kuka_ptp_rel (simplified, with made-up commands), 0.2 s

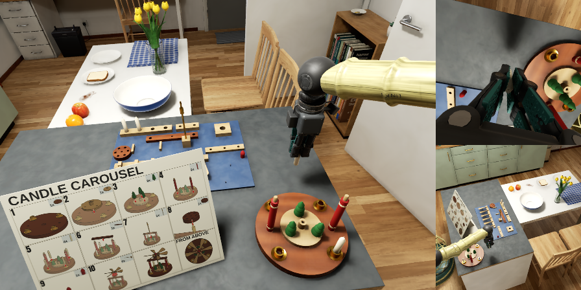R joints 123 65 43 105 99 70 -54, 692 -467 151, 0 1 -100, -100 6 0, 8. Torso joints 742. Base. Camera 158 -214 698, 73 -3 -69, -8 -100 -4

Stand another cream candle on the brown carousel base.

PTP_REL {A1 2.96, A2 5.79, A3 -2.13, A4 4.57, A5 -3.72, A6 1.76, A7 0.66}
GRIP(5.6)
